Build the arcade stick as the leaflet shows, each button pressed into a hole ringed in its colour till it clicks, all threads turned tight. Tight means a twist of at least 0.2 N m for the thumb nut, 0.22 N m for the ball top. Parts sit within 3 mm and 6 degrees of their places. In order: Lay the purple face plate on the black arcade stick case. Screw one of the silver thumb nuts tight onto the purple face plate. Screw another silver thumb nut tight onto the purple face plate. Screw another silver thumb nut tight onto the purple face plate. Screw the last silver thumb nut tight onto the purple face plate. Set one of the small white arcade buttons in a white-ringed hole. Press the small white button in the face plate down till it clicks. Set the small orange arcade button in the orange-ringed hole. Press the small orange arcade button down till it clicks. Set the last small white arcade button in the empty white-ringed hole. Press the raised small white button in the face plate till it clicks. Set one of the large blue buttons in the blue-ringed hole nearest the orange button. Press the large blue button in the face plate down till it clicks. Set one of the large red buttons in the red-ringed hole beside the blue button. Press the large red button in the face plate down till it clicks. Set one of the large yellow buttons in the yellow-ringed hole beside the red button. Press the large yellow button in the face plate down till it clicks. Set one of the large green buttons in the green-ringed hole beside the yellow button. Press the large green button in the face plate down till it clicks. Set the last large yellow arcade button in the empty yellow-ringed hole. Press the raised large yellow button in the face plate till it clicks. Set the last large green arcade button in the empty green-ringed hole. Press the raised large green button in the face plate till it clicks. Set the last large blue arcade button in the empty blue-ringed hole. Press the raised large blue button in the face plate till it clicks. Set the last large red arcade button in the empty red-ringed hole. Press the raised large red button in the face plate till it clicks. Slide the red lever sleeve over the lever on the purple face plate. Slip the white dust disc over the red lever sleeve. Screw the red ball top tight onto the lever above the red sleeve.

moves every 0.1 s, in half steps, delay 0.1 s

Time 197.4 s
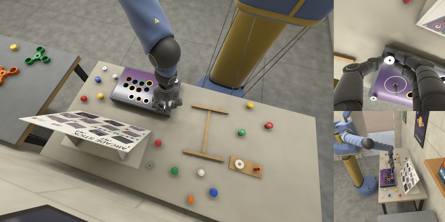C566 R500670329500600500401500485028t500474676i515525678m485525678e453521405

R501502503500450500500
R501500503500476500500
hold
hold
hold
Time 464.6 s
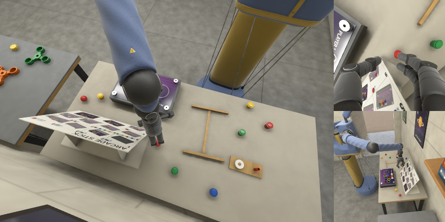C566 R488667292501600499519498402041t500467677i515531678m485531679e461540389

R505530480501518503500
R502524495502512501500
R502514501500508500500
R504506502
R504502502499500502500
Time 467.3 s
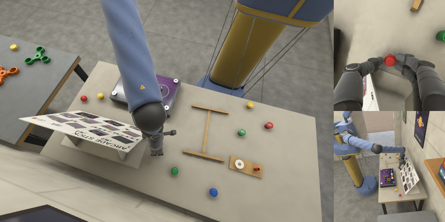C566 R489682287500600500507500400026t500475677i515524678m485523678e465549382

Rt500502499i500499499m500499499
Rt500505498i500497499m500497499
Rt500508497i500495498m500495498
hold
R504492502i500494498m500494498
R504480502500498500500
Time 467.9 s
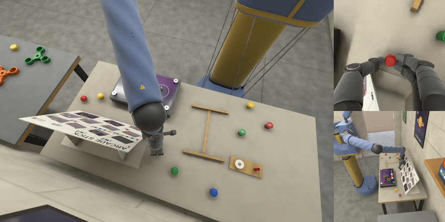C566 R489682287500600500507500400024t500476676i515524678m485523678e465549383

R501460507
R501436513500496500500
R500422535500496500500e476458533
R496420562500496500500e464452556
R494436592500494500500
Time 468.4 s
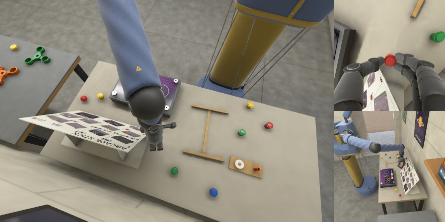C566 R488667294500600499510499401024t500476676i515523677m485522678e459539391

R491454612
R492476626503494499500
R490488629503494499500e459496602
R488496630503494499500e459496611
R482498632503494499500e465500613
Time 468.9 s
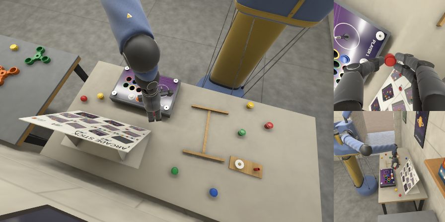C566 R485661326499600499515499401024t500476676i515523677m485522678e447536420

R472496626503492499500e469504618
R461498616503494499500e475506614
R449498595503494499500e480508607
R438498566503494499500e487502582
R436504546503496499500e493506560
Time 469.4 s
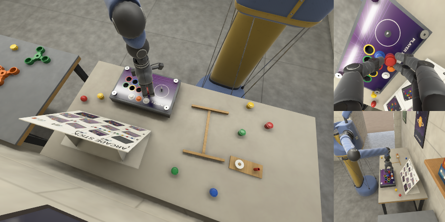C566 R473661352500600499521499402024t500476676i515523677m485522678e441536448

R438502531502496501500
R455510522
R472512514500498500500
R490512507500498500500
R498510504
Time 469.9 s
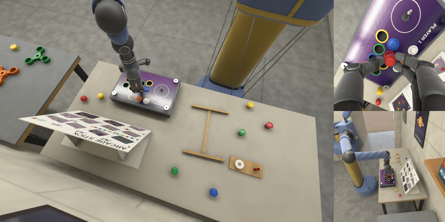C566 R462664358501600500524500403024t500476676i515523677m485522678e440537455

R502504501
R502498501499500502500
hold
hold
hold
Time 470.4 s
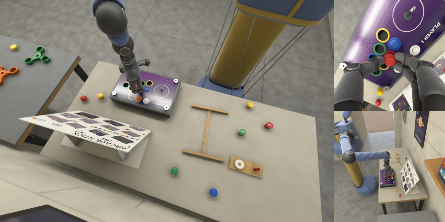C566 R462665358500600500524500403024t500476676i515523677m485522678e440538455

hold
R503500499
R503502499
R503504499
R503506499
R502506501
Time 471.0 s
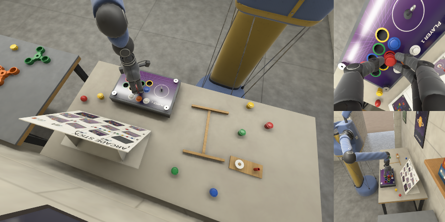C566 R462667357500600500524500403024t500476676i515523677m485522678e440538454

R504506502
R504506502
R504506502
R504504502
R504504502
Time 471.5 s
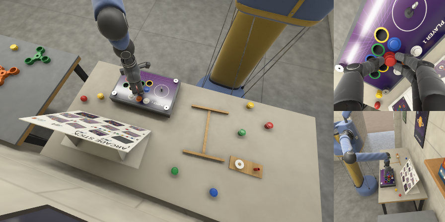C566 R462669357500600500524500403024t500476676i515523677m485522678e440539454

R502504501
hold
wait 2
Rt500503499i500497499m500497499
Rt500501500i500499500m500499500
Rt500498500i500502500m500502500
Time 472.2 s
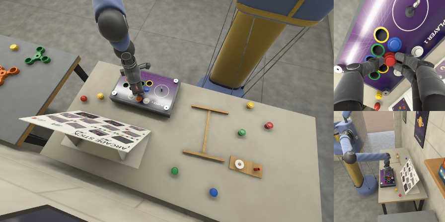C566 R462670357500600500524500403024t500476676i515523677m485522678e440540454

Rt500497500i500503500m500503500
Ri500503500m500503500
hold
Rt500499500m500502500
Rt500498500m500502500
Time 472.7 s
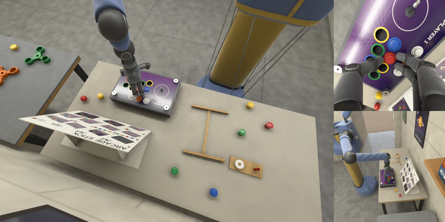C566 R462670357500600500524500403032t500472676i515527678m485527678e440540454

R504494502i500501500
R504488502
R504484495498500499500
R506480487496500498500
R510482478494500499500
R510490472490500498500
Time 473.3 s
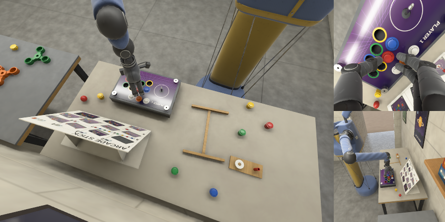C566 R463666355501600497524497403034t500471676i515528678m485528678e440539454

R511500474488500497500
R507506484488500497500
R505506494488500497500
R502506501490500498500
R503506503492500499500
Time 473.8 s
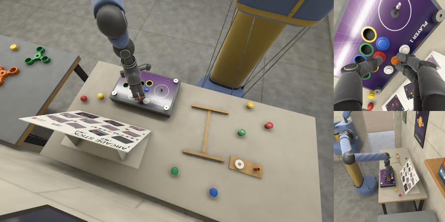C566 R464668351503599488524488404034t500471676i515528678m485528678e440541458

Rt500499501
R503506499
Re498500499
hold
hold
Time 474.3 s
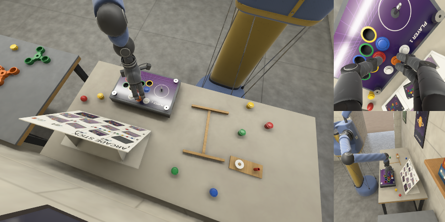C566 R464668351503599487524487404034t500471676i515528678m485528678e440540459

Rt500499501
R502502501t500496501i500503500m500503500
R502492501t500496502
R493482501498502499500t500496502
R479476504500504500500t500497501
R455476504502508501500t500500499
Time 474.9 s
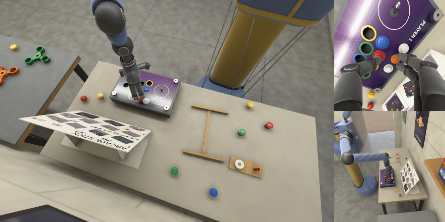C566 R461665350503599487523487403041t500466678i515531678m485530678e440540461

R428482505504512502500t500501499
R404490505505514502500e500494500
R384494505506516501500e501490487
R375496505508518501500t500501500
R374498507508518501500
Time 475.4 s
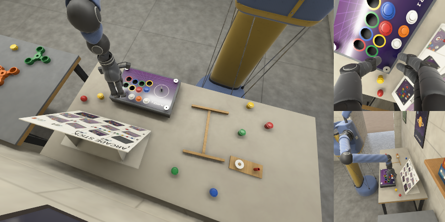C566 R435663352502600492510491401040t500467677i515531678m485530678e440538460

R381506506507518503500
R393510505507518503500
R415520504507516503500e502508451
R437528503507516503500e503510449
R462530501505514502500
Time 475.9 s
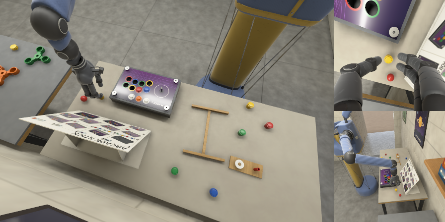C566 R409668353501600498494498400040t500468677i515531678m485530678e440539451

R486528502504510502500
R499520502501506503500
R504512502501502503500
R504504502
hold
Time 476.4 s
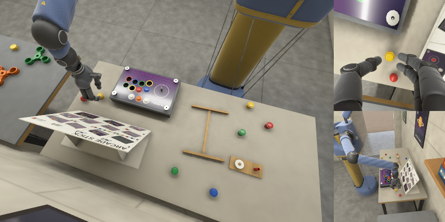C566 R406674353500600500490500401040t500468677i515531678m485530678e441542447

hold
hold
R502504501e500504485
R503512503e501502483
R502524505e502514486
R502530505e500522485
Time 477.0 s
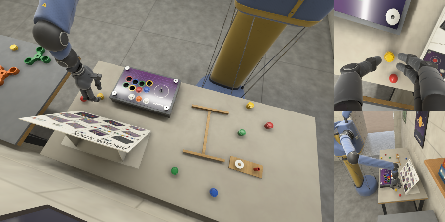C566 R406676354500600500490500401040t500468677i515531678m485530678e441542446

R501526503e502520486
R502516501
R504510502
R504502502
hold
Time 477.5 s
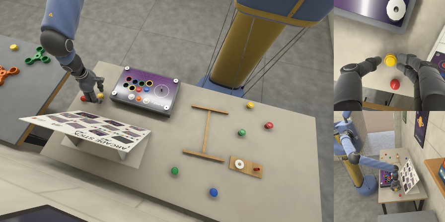C566 R406682354500600500490500401040t500468677i515531678m485530678e441545445

hold
hold
Rt500509500i500492500m500492500
Rt500502499i500499500m500499500
Rt500505498i500497499m500496499
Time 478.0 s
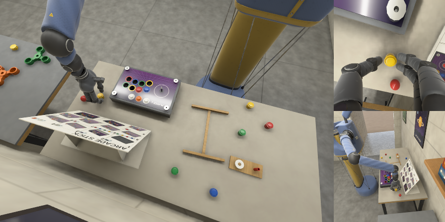C566 R406682354500600500490500401031t500473677i515527678m485527678e441545445

Rt500505500i500496500m500495500
Rt500503501i500496501m500496501
Rt500503501i500497501m500496501
Rt500501499i500500499m500499499
Rt500504498i500498498m500497498
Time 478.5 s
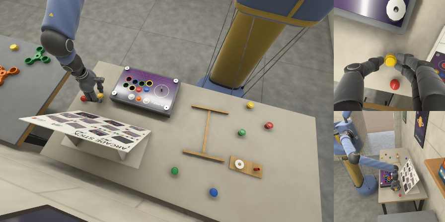C566 R406682354500600500490500401026t500475677i515525678m485524679e441544445

Rt500507497i500496498m500495498
hold
R504490500i500495499
R504480500
R506460501
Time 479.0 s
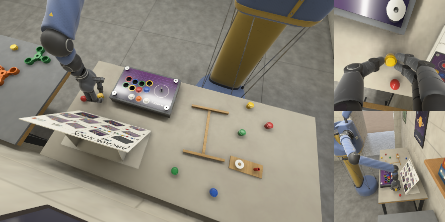C566 R406681354500600500490500401025t500477676i515524677m485524678e441544446

R510436502t500506498m500495498
R522420505
R539416506e498470523
R561426510e499474528
R579442514e499482526
